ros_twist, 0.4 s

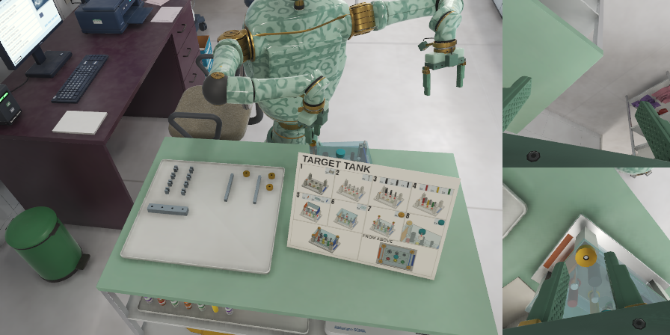R 399 -70 139, 0 1 -100, -55 83 1, 38. L 428 378 231, 38 0 -92, 0 100 0, 110. Base. Camera 1312 -477 1056, -67 13 -73, 28 96 -8

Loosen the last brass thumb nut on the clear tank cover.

right_twist: {linear: {x: -0.001, y: -0.001, z: -0.013}, angular: {x: 0.00, y: -0.01, z: -0.03}}
right_gripper: {position: 0.038}
left_twist: {linear: {x: 0.000, y: 0.000, z: 0.000}, angular: {x: 0.00, y: 0.00, z: 0.00}}
left_gripper: {position: 0.110}
cmd_vel: {linear: {x: 0.000, y: 0.000}, angular: {z: 0.000}}
